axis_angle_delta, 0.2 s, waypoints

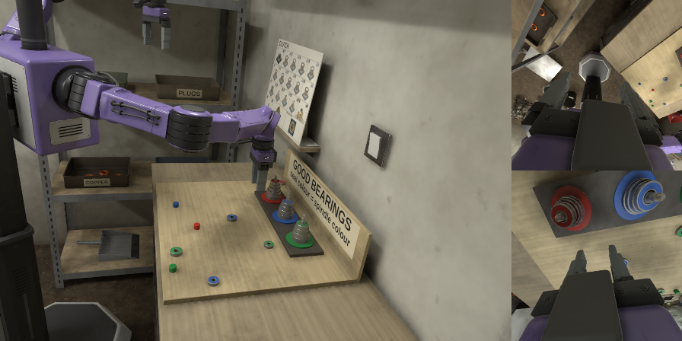R 468 -497 964, 0 -1 -100, -58 -81 1, 44. L 491 51 1317, 0 0 -100, 0 -100 0, 94. Base. Camera -412 -1122 1481, 74 54 -40, 62 -78 11

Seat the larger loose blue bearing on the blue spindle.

right position: -5.9 0.1 -2.2; rotation: 0.73 0.68 -0.05 0.6
left position: 0.1 -0.1 -0.1
base: 0.0 0.0 0.0
